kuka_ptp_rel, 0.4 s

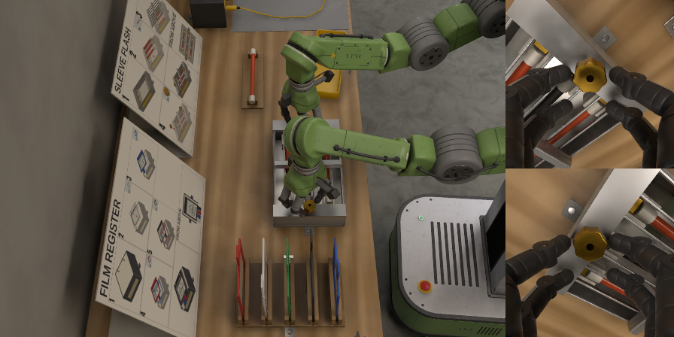R joints -23 23 35 53 122 145 15, 568 5 79, 0 0 -100, -64 77 0, 33, tips 19 -24 146, 18 25 147, -18 24 147, -18 -24 147. L joints 4 -2 69 41 126 139 -9, 547 230 79, 0 0 -100, 66 75 0, 33, tips 18 24 147, 18 -24 146, -18 -24 146, -18 24 147. Torso joints 740. Base. Camera 540 963 1349, 9 -54 -84, -99 -9 -4

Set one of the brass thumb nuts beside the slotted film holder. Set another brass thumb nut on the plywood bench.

R: PTP_REL {A1 1.43, A2 2.21, A3 -7.25, A4 7.21, A5 -3.76, A6 4.44, A7 41.03}
R: GRIP(32.6)
L: PTP_REL {A1 -0.42, A2 -5.76, A3 9.67, A4 -6.36, A5 3.14, A6 -4.19, A7 -45.80}
L: GRIP(33.0)
